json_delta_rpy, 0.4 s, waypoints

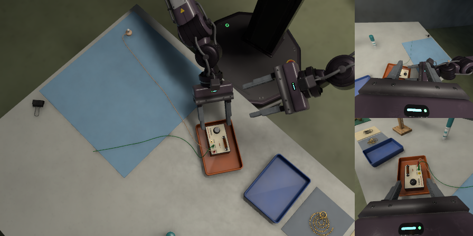R 566 86 55, 56 56 -61, 71 -70 1, 68. L 534 140 267, 56 -62 -55, -65 -74 18, 60. Camera 882 152 1060, -25 -16 -95, -57 82 1

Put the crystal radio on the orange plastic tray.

{"right": {"position": {"x": -42.4, "y": -38.9, "z": 49.2}, "rotation": {"roll": -7.3, "pitch": 1.1, "yaw": -5.5}, "grip": 0.79}, "left": {"position": {"x": -0.1, "y": 0.2, "z": -0.1}, "rotation": {"roll": 0.0, "pitch": -0.1, "yaw": 0.0}}}
